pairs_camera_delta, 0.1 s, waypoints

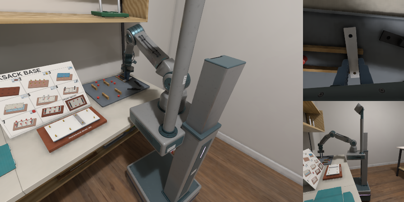R -228 -207 1269, -17 87 46, 82 38 -43, 19. Base. Camera 593, 8 -82 -56

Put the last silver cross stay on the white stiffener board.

position x=+0 y=-18 z=-18 rotation rx=+0.1 ry=+0.0 rz=-0.6 grip=-19 | base forward=+0 left=+0 turn_left=+0.0
